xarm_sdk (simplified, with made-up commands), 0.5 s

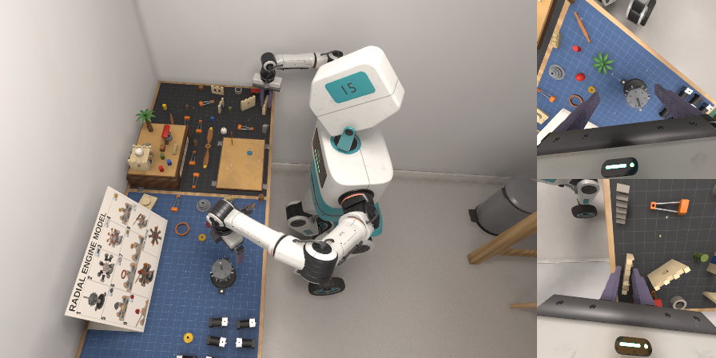R 275 -536 41, 1 0 -100, 95 -31 1, 26. L 481 240 168, 0 0 -100, -59 81 0, 128. Base. Camera 426 681 1314, -8 -52 -85, -100 9 4
right.set_servo_cartesian([275.1, -535.7, 40.5, 179.7, 0.1, 72.1])
right.set_gripper_position(171)
left.set_servo_cartesian([480.7, 240.4, 167.7, -179.9, -0.1, -144.2])
left.set_gripper_position(850)
base.move(0.0, 0.0, 0.0)

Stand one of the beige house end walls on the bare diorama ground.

right.set_servo_cartesian([275.2, -535.6, 37.6, 179.5, 0.0, 72.2])
right.set_gripper_position(0)
left.set_servo_cartesian([480.6, 240.4, 167.4, -179.9, -0.1, -144.2])
base.move(-0.1, 0.0, 0.0)
